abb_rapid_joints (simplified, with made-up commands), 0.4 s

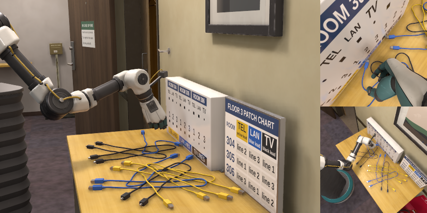R joints 22 27 83 20 -82 114, 558 -425 96, 59 45 -67, -11 -78 -61, 13, tips 14 27 124, 15 67 126, 6 43 74, -10 40 66, -21 39 59. Torso joints 444. Base. Camera -635 -1648 496, 68 70 -19, 71 -70 -2
MoveAbsJ [22.0,26.6,83.5,20.1,-81.6,113.7], v10, fine, tool0;
g_MoveTo 12.9;
Set_thumb [14.4,27.4,124.3];
Set_index [15.2,67.0,125.9];
Set_middle [6.2,43.4,74.2];
Set_ring [-9.6,40.2,66.2];
Set_little [-21.1,39.1,59.2];
Set_torso [443.9];
Set_base [0.0,0.0,0.0];

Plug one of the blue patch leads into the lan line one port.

MoveAbsJ [31.5,24.9,73.5,19.6,-90.6,95.1], v100, fine, tool0;
g_MoveTo 12.1;
Set_thumb [15.4,28.4,124.3];
Set_index [15.3,67.1,125.2];
Set_middle [6.1,43.4,74.3];
Set_ring [-9.7,39.7,66.6];
Set_little [-20.8,39.0,59.2];
Set_base [0.0,0.1,0.0];
